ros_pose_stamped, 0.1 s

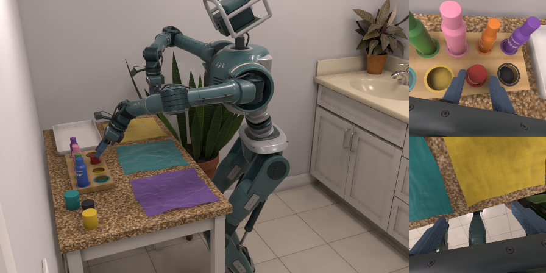R 365 -176 160, 0 0 -100, 11 -99 0, 110. L 610 105 68, 61 -4 -79, -7 -100 -1, 40. Base. Camera 478 1645 785, -17 -90 -40, -98 19 -1
right_pose: {position: {x: 0.3648, y: -0.1757, z: 0.1601}, orientation: {x: -0.998, y: -0.055, z: 0.000, w: 0.000}}
right_gripper: {position: 0.1100}
left_pose: {position: {x: 0.6095, y: 0.1051, z: 0.0677}, orientation: {x: 0.945, y: -0.033, z: 0.326, w: 0.008}}
left_gripper: {position: 0.0402}
base: {forward: 0.0000, left: 0.0000, turn_left: 0.000}

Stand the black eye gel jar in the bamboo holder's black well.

left_pose: {position: {x: 0.5966, y: 0.1073, z: 0.0863}, orientation: {x: 0.945, y: -0.031, z: 0.326, w: 0.008}}
base: {forward: -0.0002, left: 0.0002, turn_left: 0.000}
